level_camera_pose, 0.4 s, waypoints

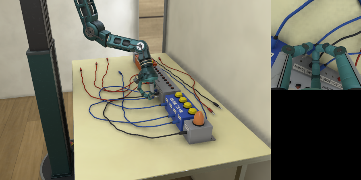R 61 590 1108, 3 100 1, -36 0 93, 5, tips 0 -16 152, 7 4 149, -7 4 150. Base. Camera 1417, 0 45 89, 100 1 0
R515648527503600501464500593005t500500500i500500500m500500500 B500500500

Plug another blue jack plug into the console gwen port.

R517648528505600501461501592023t500531480i476482477m526482476
